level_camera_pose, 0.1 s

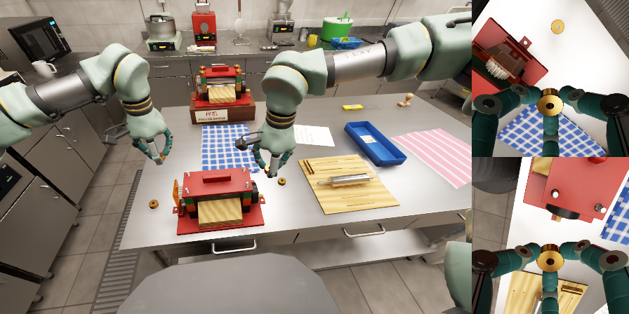R 93 378 338, 0 100 0, 11 0 99, 24, tips 0 -20 145, 17 9 146, -18 10 146. L -222 380 386, 0 100 -1, -99 0 14, 23, tips 0 19 146, 16 -10 146, -18 -10 146. Base. Head -7 45. Camera 572, 0 71 71, 100 0 0
R523594334500600500511500599024t500500500i500500500m500500500 L445595346500600499401500514023t500500500i500500500m500500500 B500500500 E500500

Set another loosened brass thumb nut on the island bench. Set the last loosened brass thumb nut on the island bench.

R534595338501600500563500578009t500511495i485492493m514491493 L432599351500600500420500560009t500488494i486507493m516509492
